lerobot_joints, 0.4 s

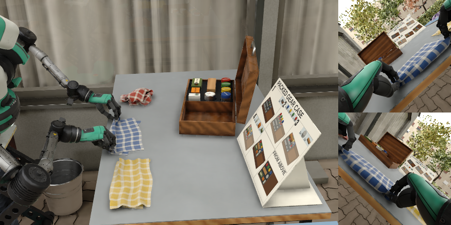R joints 56 30 -90 122 -18 -78 84, 440 49 846, 49 13 -86, 83 22 51, 0, tips 15 39 124, 24 53 126, 6 55 124, -10 41 59, -21 40 53. L joints 70 96 -102 130 -39 -25 115, 445 290 847, 48 -13 -87, -84 23 -49, 3, tips 16 -40 122, 23 -57 124, 6 -58 124, -10 -42 59, -22 -40 54. Torso joints 234. Base. Camera 621 -1340 1702, 4 89 -46, 100 -6 -3
{"right_j1.pos": 56.0, "right_j2.pos": 30.4, "right_j3.pos": -90.1, "right_j4.pos": 122.4, "right_j5.pos": -18.4, "right_j6.pos": -78.0, "right_j7.pos": 83.7, "right_grip.pos": 0, "right_thumb_x.pos": 15.4, "right_thumb_y.pos": 39.0, "right_thumb_z.pos": 124.4, "right_index_x.pos": 23.8, "right_index_y.pos": 53.4, "right_index_z.pos": 126.1, "right_middle_x.pos": 6.1, "right_middle_y.pos": 54.6, "right_middle_z.pos": 124.4, "right_ring_x.pos": -9.9, "right_ring_y.pos": 40.9, "right_ring_z.pos": 59.4, "right_little_x.pos": -21.5, "right_little_y.pos": 39.6, "right_little_z.pos": 53.2, "left_j1.pos": 69.9, "left_j2.pos": 95.9, "left_j3.pos": -102.0, "left_j4.pos": 130.2, "left_j5.pos": -38.6, "left_j6.pos": -24.6, "left_j7.pos": 114.8, "left_grip.pos": 3, "left_thumb_x.pos": 15.8, "left_thumb_y.pos": -39.6, "left_thumb_z.pos": 122.4, "left_index_x.pos": 23.2, "left_index_y.pos": -56.7, "left_index_z.pos": 124.4, "left_middle_x.pos": 6.1, "left_middle_y.pos": -57.9, "left_middle_z.pos": 123.9, "left_ring_x.pos": -9.8, "left_ring_y.pos": -41.7, "left_ring_z.pos": 58.8, "left_little_x.pos": -21.9, "left_little_y.pos": -40.4, "left_little_z.pos": 53.6, "t1.pos": 234.3, "forward.pos": 0.0, "left.pos": 0.0, "turn_left.pos": 0.0}

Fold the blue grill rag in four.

{"right_j1.pos": 56.1, "right_j2.pos": 30.4, "right_j3.pos": -89.9, "right_j4.pos": 122.6, "right_j5.pos": -18.1, "right_j6.pos": -78.2, "right_j7.pos": 83.5, "right_grip.pos": 24, "right_thumb_x.pos": 15.4, "right_thumb_y.pos": 27.7, "right_thumb_z.pos": 124.0, "right_index_x.pos": 23.6, "right_index_y.pos": 65.9, "right_index_z.pos": 125.3, "right_middle_x.pos": 6.1, "right_middle_y.pos": 65.6, "right_middle_z.pos": 124.9, "right_ring_x.pos": -9.9, "right_ring_y.pos": 40.6, "right_ring_z.pos": 64.1, "right_little_x.pos": -21.2, "right_little_y.pos": 39.4, "right_little_z.pos": 59.8, "left_j1.pos": 69.9, "left_j2.pos": 96.1, "left_j3.pos": -101.7, "left_j4.pos": 130.4, "left_j5.pos": -38.0, "left_j6.pos": -24.4, "left_j7.pos": 114.3, "left_grip.pos": 23, "left_thumb_x.pos": 15.1, "left_thumb_y.pos": -27.9, "left_thumb_z.pos": 124.6, "left_index_x.pos": 23.7, "left_index_y.pos": -65.7, "left_index_z.pos": 125.6, "left_middle_x.pos": 6.3, "left_middle_y.pos": -64.8, "left_middle_z.pos": 125.5, "left_ring_x.pos": -9.8, "left_ring_y.pos": -40.6, "left_ring_z.pos": 66.0, "left_little_x.pos": -21.2, "left_little_y.pos": -39.0, "left_little_z.pos": 59.2, "t1.pos": 234.3, "forward.pos": 0.1, "left.pos": 0.0, "turn_left.pos": 0.0}
